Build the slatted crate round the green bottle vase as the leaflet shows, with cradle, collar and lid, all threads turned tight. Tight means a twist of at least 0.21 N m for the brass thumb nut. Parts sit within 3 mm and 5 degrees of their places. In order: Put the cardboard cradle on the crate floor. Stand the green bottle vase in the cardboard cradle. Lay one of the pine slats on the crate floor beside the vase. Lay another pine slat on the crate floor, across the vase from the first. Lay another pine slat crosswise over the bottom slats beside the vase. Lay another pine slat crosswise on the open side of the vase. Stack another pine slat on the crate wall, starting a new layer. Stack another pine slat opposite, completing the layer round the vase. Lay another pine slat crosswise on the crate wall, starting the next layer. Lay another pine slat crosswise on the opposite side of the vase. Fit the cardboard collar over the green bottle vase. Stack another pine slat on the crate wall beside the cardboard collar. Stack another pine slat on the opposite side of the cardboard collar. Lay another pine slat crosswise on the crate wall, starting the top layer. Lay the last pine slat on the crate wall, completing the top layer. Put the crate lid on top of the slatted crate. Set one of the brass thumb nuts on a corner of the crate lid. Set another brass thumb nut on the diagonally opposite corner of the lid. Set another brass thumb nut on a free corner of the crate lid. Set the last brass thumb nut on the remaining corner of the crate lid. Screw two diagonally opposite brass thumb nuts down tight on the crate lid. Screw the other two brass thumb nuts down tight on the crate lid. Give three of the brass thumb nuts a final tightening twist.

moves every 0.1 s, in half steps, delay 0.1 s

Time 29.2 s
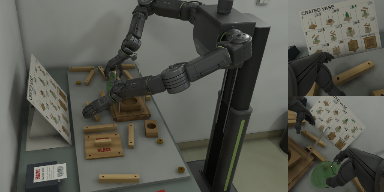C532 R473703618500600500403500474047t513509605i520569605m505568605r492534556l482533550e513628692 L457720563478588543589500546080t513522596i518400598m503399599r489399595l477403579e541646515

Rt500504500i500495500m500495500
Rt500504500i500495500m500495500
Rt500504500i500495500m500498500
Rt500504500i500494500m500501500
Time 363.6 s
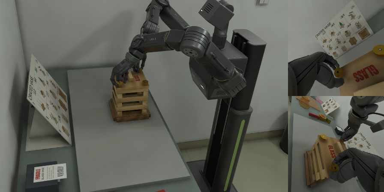C532 R506684605502600501426502433020t513523604i520556605m505557605r492534550l483533545e530624693 L484683568502600502579498561031t513483605i520439605m506439605r492466554l482467548e554613534

R501498502501638504500r499501498l500501499 L504504502496434501500r500500501l500500501
R501498502501602504500 L506502501
R503498501501560504500 L504500499498490501500e499498520
hold
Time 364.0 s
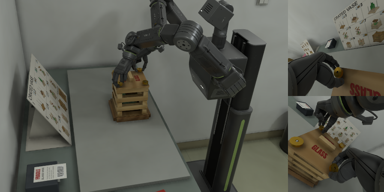C532 R506684605501600500400501494020t514523604i520556605m505556605r491535548l482533544e531613678 L484684568501600501551499586031t513483605i520439605m506439605r492466555l482467549e552613543

hold
hold
hold
hold
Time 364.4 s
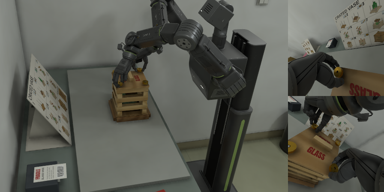C532 R506684605500600500400500500021t514523604i520556605m505556605r491535548l482534544e531612676 L484684568500600500550500586031t513483605i520439605m506439605r492466555l482467549e552612544

R503498501
hold
hold
R503498501500500500500
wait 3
Rt499510497m499495498r500501499l500501500 Lt500499500m500501500
R503500501500498500500t499505499i500497499m500497499r500501500 L502500499500502500500t500494500i500505500m500505500
R503500501500494500500t501500500i500501500m501500500r500499500l500499500 Lm500505500
R503496501500484500500t500499500m500501500r500499500l500499500 L501500497500504500500t500494500i500505500m500505500
R503494501500470500500t500498500i500502500m500502500 L502498499500506500500t500495500i500499500m500501500
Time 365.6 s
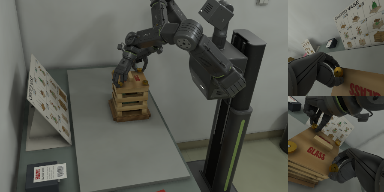C532 R506684605500600500400500499023t514522605i520557605m506557605r491534548l482534543e531613677 L484684568500600500551500586024t513478605i520442605m506442606r492466555l482467549e552612544

R503492501500436500500t500498500i500502500m500502500 L502498499500514500500t500496499i499502499m500502499
R503492501500402500500t500497500i500503500m500503500e498562596 L503498501500530500500t501491497i499505499m500504498r500500499l501500499
R502494499500376500500t500497500i500504500m500503500r500500501l501500501e500584609 L502500499500566500500t501487496i499508498m499507497r500500497l501500498e512500433
R500494500498362501500t499498500r500500503l500500503 L503500501500604500500e513522382
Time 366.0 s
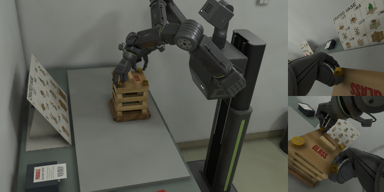C532 R506683605501600501406501465028t514519604i520559606m505560605r492534548l482533543e530620689 L484684568501600500559500581021t513477605i520443605m506443605r492466555l482467549e553612540

R500496500497358502500 L503498498500632500500l500500498e516544346
R501496497497356502500t499499500r500500505l500500504 L503498498501648502500t500488497r500500498l500500498
R499496498496356501500 L503498498501652502500t499488497r500500498
R499496498496356501500r500500504l501500503 L503498498501654502500e518582371
